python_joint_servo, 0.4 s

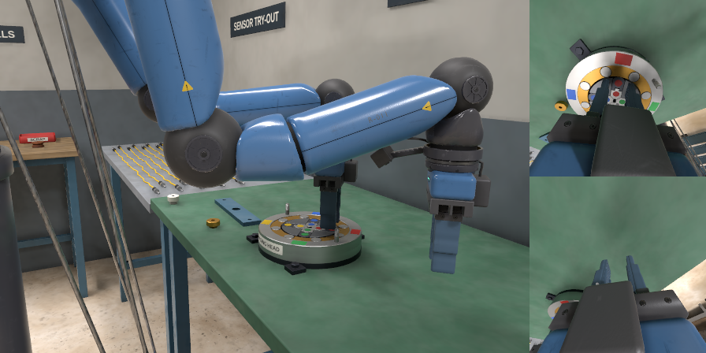R joints 27 4 105 0 -109 23, 413 -387 949, 0 0 -100, -77 -64 0, 31. L joints -43 23 73 0 -97 -8, 447 -122 922, 0 0 -100, -78 -63 0, 32. Torso joints 799. Base. Camera -86 -719 1188, 53 82 -23, 84 -54 0
right.servo_j([0.473, 0.068, 1.835, 0.000, -1.902, 0.403])
right.gripper.move(0.031)
left.servo_j([-0.742, 0.409, 1.279, 0.002, -1.684, -0.146])
left.gripper.move(0.032)
torso.move(0.799)
base.move(0.000, 0.000, 0.000)

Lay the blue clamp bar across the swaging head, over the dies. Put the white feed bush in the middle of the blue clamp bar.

right.servo_j([0.285, -0.005, 1.933, 0.000, -1.928, 0.299])
right.gripper.move(0.058)
left.servo_j([-0.672, 0.267, 1.577, 0.003, -1.840, -0.215])
left.gripper.move(0.044)
